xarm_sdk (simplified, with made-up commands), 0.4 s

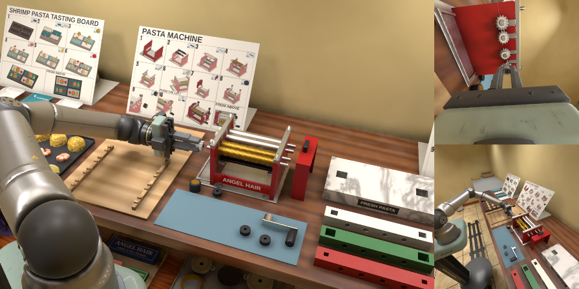R 565 -2 106, 1 -100 0, 0 0 100, 16. Base. Camera -286 -372 777, 76 28 -59, 35 -94 2
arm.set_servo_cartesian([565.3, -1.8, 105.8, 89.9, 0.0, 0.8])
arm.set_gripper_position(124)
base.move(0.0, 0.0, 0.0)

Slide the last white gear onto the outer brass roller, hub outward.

arm.set_servo_cartesian([565.4, -9.7, 104.9, 89.9, 0.1, 0.8])
arm.set_gripper_position(3)
base.move(0.0, -0.1, 0.0)
